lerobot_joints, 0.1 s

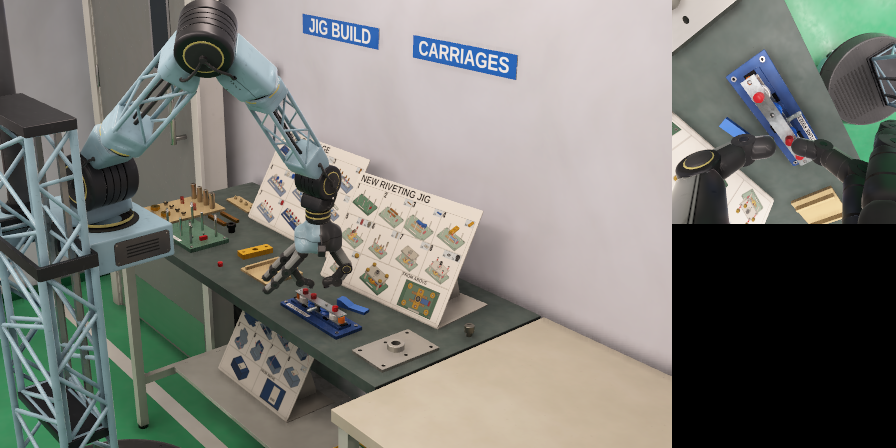R joints 80 42 49 128 -55 35 -134, 454 -305 86, 2 4 -100, -81 59 1, 18, tips 0 -22 157, 30 122 159, 0 19 160, -30 125 157. Torso joints 529. Base. Camera -753 -1840 1011, 59 72 -36, 77 -64 0
{"j1.pos": 80.3, "j2.pos": 42.3, "j3.pos": 49.1, "j4.pos": 127.9, "j5.pos": -54.8, "j6.pos": 34.8, "j7.pos": -133.9, "grip.pos": 12, "thumb_x.pos": 0.0, "thumb_y.pos": -21.9, "thumb_z.pos": 157.3, "index_x.pos": 30.3, "index_y.pos": 122.0, "index_z.pos": 159.4, "middle_x.pos": 0.0, "middle_y.pos": 19.1, "middle_z.pos": 160.4, "ring_x.pos": -30.3, "ring_y.pos": 124.5, "ring_z.pos": 157.1, "t1.pos": 529.1, "forward.pos": 0.0, "left.pos": 0.0, "turn_left.pos": 0.0}

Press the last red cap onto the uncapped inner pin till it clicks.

{"j1.pos": 74.0, "j2.pos": 37.9, "j3.pos": 43.9, "j4.pos": 131.4, "j5.pos": -52.2, "j6.pos": 28.9, "j7.pos": -113.6, "grip.pos": 12, "thumb_x.pos": 0.0, "thumb_y.pos": -21.7, "thumb_z.pos": 157.4, "index_x.pos": 30.3, "index_y.pos": 125.9, "index_z.pos": 155.7, "middle_x.pos": 0.0, "middle_y.pos": 18.5, "middle_z.pos": 160.3, "ring_x.pos": -30.3, "ring_y.pos": 124.2, "ring_z.pos": 157.6, "t1.pos": 528.8, "forward.pos": 0.0, "left.pos": 0.0, "turn_left.pos": 0.0}
